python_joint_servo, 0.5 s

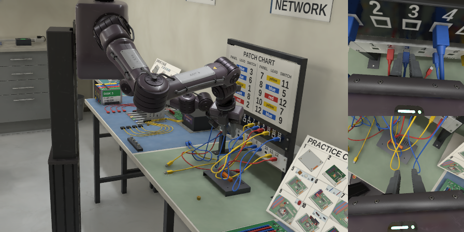R joints 32 61 -33 106 -74 -14 65, 491 -249 284, 27 33 -91, 77 -64 0, 23. L joints 18 5 -43 75 37 -54 22, 615 90 161, 67 17 -72, 24 -97 0, 13. Torso joints 926. Base. Camera 15 -1594 805, 19 93 -31, 98 -18 4
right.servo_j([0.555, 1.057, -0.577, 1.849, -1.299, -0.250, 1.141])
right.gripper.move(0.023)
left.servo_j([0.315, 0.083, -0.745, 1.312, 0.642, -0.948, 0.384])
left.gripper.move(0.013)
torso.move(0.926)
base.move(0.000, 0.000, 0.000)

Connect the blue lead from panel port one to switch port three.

right.servo_j([0.567, 1.043, -0.585, 1.829, -1.306, -0.255, 1.135])
left.servo_j([0.344, 0.070, -0.727, 1.257, 0.620, -0.904, 0.399])
left.gripper.move(0.000)
